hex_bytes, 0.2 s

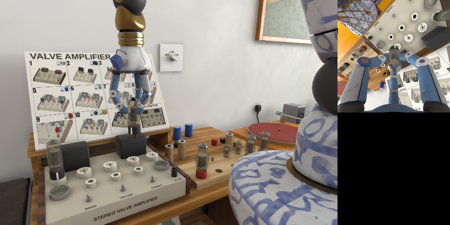R -87 124 525, 1 100 1, -77 0 64, 24, tips 0 -18 146, 17 11 146, -18 11 146. Base. Camera 1151, 0 25 97, 100 -1 0

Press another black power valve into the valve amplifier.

9CD9557FB7F580B37DEFF800800800800800800800800800800800800
